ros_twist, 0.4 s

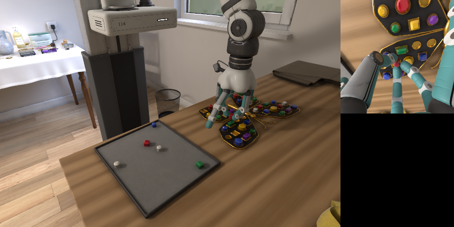R 607 81 57, 0 0 -100, 91 41 0, 12, tips 0 -13 147, 107 -35 133, 8 11 147, -9 12 147, -107 -35 133. Camera 931 -385 385, -70 50 -52, 59 81 -2

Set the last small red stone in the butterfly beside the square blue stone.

twist: {linear: {x: -0.021, y: 0.109, z: -0.040}, angular: {x: 0.00, y: 0.00, z: 0.00}}
gripper: {position: 0.000}
thumb: {thumb_x: 0.000, thumb_y: 0.000, thumb_z: 0.000}
index: {index_x: 0.000, index_y: 0.000, index_z: 0.000}
middle: {middle_x: 0.000, middle_y: 0.000, middle_z: 0.000}
ring: {ring_x: 0.000, ring_y: 0.000, ring_z: 0.000}
little: {little_x: 0.000, little_y: 0.000, little_z: 0.000}
